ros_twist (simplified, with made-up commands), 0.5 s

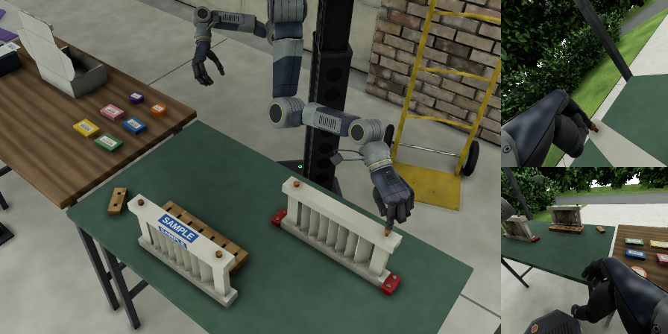R 304 -21 129, -50 41 -76, 64 77 -1, 56, tips 15 11 124, 21 82 126, 4 82 125, -12 83 122, -28 85 109. L -103 790 202, -10 36 -93, 25 -89 -38, 0, tips 21 -44 80, 18 -48 125, 6 -44 75, -10 -40 66, -22 -38 60. Base. Camera 279 1496 1109, -5 -72 -69, -100 8 -2

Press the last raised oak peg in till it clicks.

right_twist: {linear: {x: 0.000, y: 0.000, z: 0.000}, angular: {x: 0.00, y: 0.00, z: 0.00}}
right_gripper: {position: 0.056}
right_thumb: {thumb_x: 0.000, thumb_y: 0.000, thumb_z: 0.000}
right_index: {index_x: 0.000, index_y: 0.000, index_z: 0.000}
right_middle: {middle_x: 0.000, middle_y: 0.000, middle_z: 0.000}
right_ring: {ring_x: 0.000, ring_y: 0.000, ring_z: 0.000}
right_little: {little_x: 0.000, little_y: 0.000, little_z: 0.000}
left_twist: {linear: {x: -0.001, y: 0.001, z: -0.033}, angular: {x: 0.00, y: 0.00, z: 0.00}}
left_gripper: {position: 0.000}
left_thumb: {thumb_x: 0.000, thumb_y: 0.000, thumb_z: 0.000}
left_index: {index_x: 0.000, index_y: 0.000, index_z: 0.000}
left_middle: {middle_x: 0.000, middle_y: 0.000, middle_z: 0.000}
left_ring: {ring_x: 0.000, ring_y: 0.000, ring_z: 0.000}
left_little: {little_x: 0.000, little_y: 0.000, little_z: 0.000}
cmd_vel: {linear: {x: 0.000, y: 0.000}, angular: {z: 0.000}}
